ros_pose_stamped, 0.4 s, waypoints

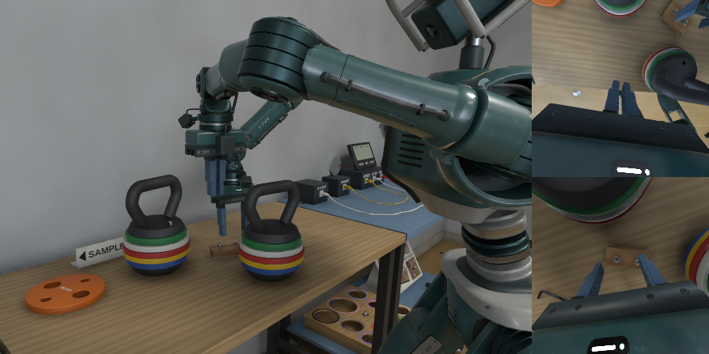R 494 -219 70, -6 11 -99, 67 74 4, 62. L 491 -1 229, 0 -1 -100, -69 -73 1, 7. Base. Camera 304 751 412, 11 -97 -20, -99 -12 3
right_pose: {position: {x: 0.4941, y: -0.2194, z: 0.0698}, orientation: {x: -0.358, y: -0.932, z: -0.040, w: 0.049}}
right_gripper: {position: 0.0618}
left_pose: {position: {x: 0.4909, y: -0.0010, z: 0.2287}, orientation: {x: 0.929, y: -0.370, z: 0.004, w: 0.006}}
left_gripper: {position: 0.0066}
base: {forward: 0.0000, left: 0.0000, turn_left: 0.000}

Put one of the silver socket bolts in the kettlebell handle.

right_pose: {position: {x: 0.4908, y: -0.2260, z: 0.0636}, orientation: {x: -0.351, y: -0.935, z: -0.018, w: 0.045}}
left_pose: {position: {x: 0.4908, y: -0.0009, z: 0.2288}, orientation: {x: 0.929, y: -0.370, z: 0.004, w: 0.006}}
left_gripper: {position: 0.0083}
